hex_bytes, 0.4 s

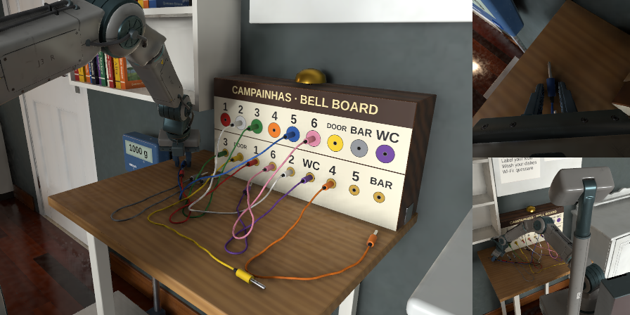R -157 378 1070, 0 86 51, 100 1 -1, 24. Camera 394, 0 32 95, 100 -1 0

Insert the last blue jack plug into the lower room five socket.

7F58047FF80E7FC7E6F31
